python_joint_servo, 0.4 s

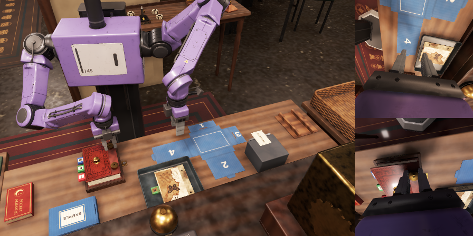R joints 51 9 119 104 -12 155 173, 400 29 74, 0 0 -100, -29 96 0, 24. L joints 165 43 11 122 -33 -72 -21, 420 293 173, 0 0 -100, 97 26 0, 40. Torso joints 707. Base. Camera 1093 243 869, -72 5 -69, 7 100 0
right.servo_j([0.893, 0.159, 2.069, 1.814, -0.213, 2.710, 3.023])
right.gripper.move(0.024)
left.servo_j([2.874, 0.751, 0.200, 2.128, -0.572, -1.258, -0.373])
left.gripper.move(0.040)
torso.move(0.707)
base.move(0.000, 0.000, 0.000)

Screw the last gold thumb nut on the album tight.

right.servo_j([0.948, 0.187, 2.020, 1.815, -0.054, 2.596, 2.682])
right.gripper.move(0.036)
